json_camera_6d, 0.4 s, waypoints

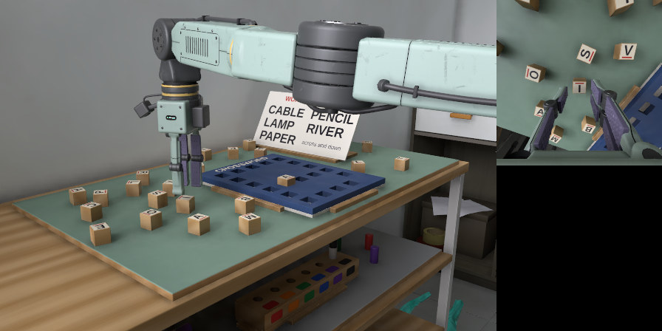R -115 26 903, 1 96 26, 28 -26 93, 40. Base. Camera 335, -1 -96 -27
{"arm": {"position": [-0.115, 0.026, 0.903], "rotation": [-0.960, -0.066, 0.273, 0.280, -0.256, 0.925], "gripper": 0.040}, "base": [0.000, 0.000, 0.000]}

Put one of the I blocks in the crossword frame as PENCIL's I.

{"arm": {"position": [-0.115, 0.045, 0.910], "rotation": [-0.958, -0.070, 0.277, 0.286, -0.254, 0.924], "gripper": 0.040}, "base": [0.000, 0.000, 0.000]}
